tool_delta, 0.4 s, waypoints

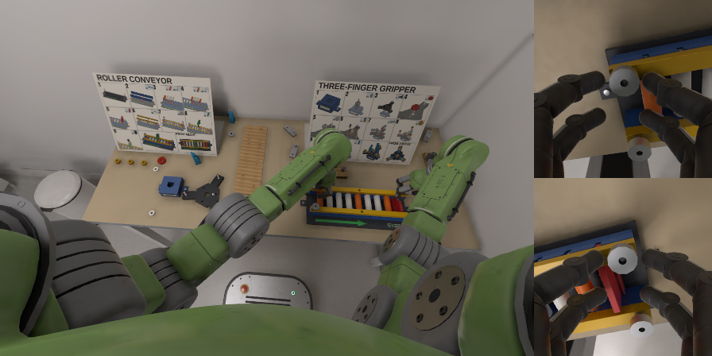R 482 725 319, 0 100 0, 96 0 -30, 30, tips 19 -23 146, 18 23 146, -18 23 147, -18 -23 146. L 162 726 342, 0 100 0, 96 0 -30, 30, tips 18 23 147, 18 -23 146, -18 -23 146, -18 23 146. Base. Camera 804, 0 88 47, 100 0 0

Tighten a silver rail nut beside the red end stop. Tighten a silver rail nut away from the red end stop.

R500500500500500500476t500509500i500490499m500489499r500510499 L500500500500500500477t500494500i500510501m500509501r500490501
